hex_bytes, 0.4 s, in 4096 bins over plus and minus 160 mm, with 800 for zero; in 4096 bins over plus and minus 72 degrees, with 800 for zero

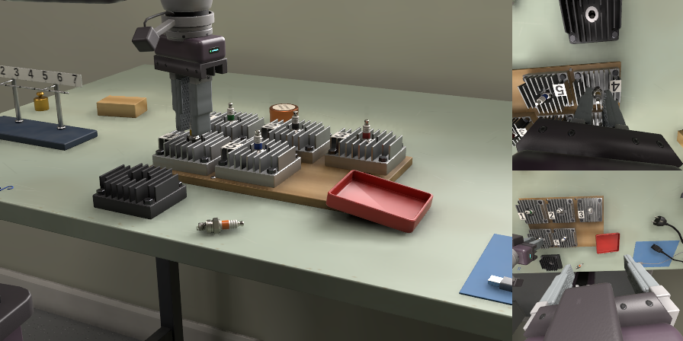R 117 103 917, 0 100 0, 94 0 -34, 94. L -95 308 1027, 0 100 0, -72 0 69, 21. Camera 379, -1 35 94, 100 3 0

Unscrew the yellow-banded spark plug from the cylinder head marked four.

8008008008008008000008008048017FC801D3FC5D
